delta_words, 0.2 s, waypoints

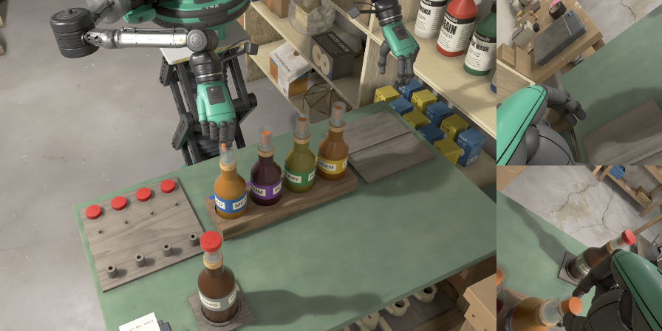R -74 754 824, -3 100 2, 28 3 -96, 10, tips 16 29 125, 16 63 126, 6 44 68, -10 41 60, -22 40 55. L 357 786 1093, -1 100 0, -48 0 88, 53, tips 15 -13 124, 24 -80 126, 7 -81 125, -10 -40 66, -22 -40 59. Base. Camera 1043, -2 71 70, 100 3 0

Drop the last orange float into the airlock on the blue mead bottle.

R right 0 open 7t500496500i499507499m500500502r500500501l500499502 L right 0 close 1t500500500i500500500m500500500r500500499l500500500 B500500500
